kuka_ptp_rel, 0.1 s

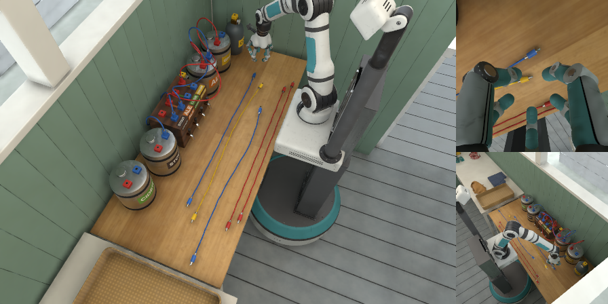R joints 42 20 114 0 42 131, 423 -330 184, 4 -4 -100, -99 -12 -4, 57, tips 0 -36 147, 34 -11 147, 21 30 147, -22 29 147, -35 -11 147. Torso joints 667. Base. Camera 66 958 1395, 20 -47 -86, -92 -38 0

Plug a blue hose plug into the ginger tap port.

PTP_REL {A1 -0.47, A2 3.13, A3 -0.57, A4 0.09, A5 -2.60, A6 1.09}
GRIP(57.7)
